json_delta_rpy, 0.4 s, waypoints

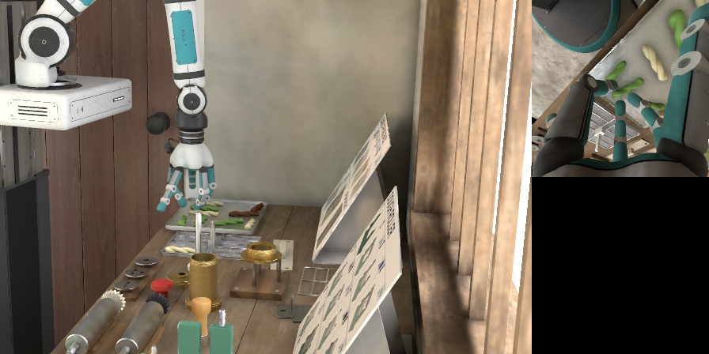R 359 132 877, 0 0 -100, 100 6 0, 24, tips 0 -20 146, 111 -36 131, 12 16 147, -12 16 147, -111 -36 131. Base. Camera 1112 -1691 1423, -29 93 -24, 95 30 2

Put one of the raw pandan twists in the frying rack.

{"arm": {"position": {"x": 21.3, "y": 3.1, "z": -29.9}, "rotation": {"roll": -0.1, "pitch": 0.1, "yaw": -0.4}, "thumb": {"thumb_x": 0.0, "thumb_y": 0.4, "thumb_z": 0.0}, "index": {"index_x": 2.2, "index_y": -0.8, "index_z": -2.2}, "middle": {"middle_x": -0.4, "middle_y": -0.4, "middle_z": 0.0}, "ring": {"ring_x": 0.5, "ring_y": -0.4, "ring_z": 0.0}, "little": {"little_x": -2.2, "little_y": -0.8, "little_z": -2.2}}}
